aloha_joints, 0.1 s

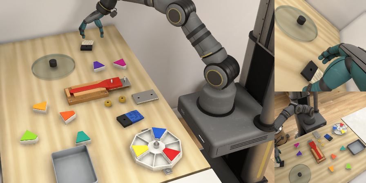R joints 60 41 2 57 29 58 -50, 430 -445 72, 1 5 -100, 95 -30 0, 65, tips 13 0 105, 18 78 105, 3 78 106. Torso joints 349. Base. Camera 716 878 843, -27 -73 -63, -94 35 0
[1.047, 0.710, 0.035, 0.990, 0.500, 1.019, -0.881, 0.81, 0.013, 0.000, 0.105, 0.018, 0.078, 0.105, 0.003, 0.078, 0.106, 0.349, 0.000, 0.000, 0.000]

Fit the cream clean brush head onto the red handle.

[1.031, 0.782, 0.024, 0.924, 0.493, 0.992, -0.845, 0.82, 0.012, 0.000, 0.105, 0.018, 0.078, 0.105, 0.003, 0.078, 0.106, 0.349, 0.000, 0.000, 0.000]
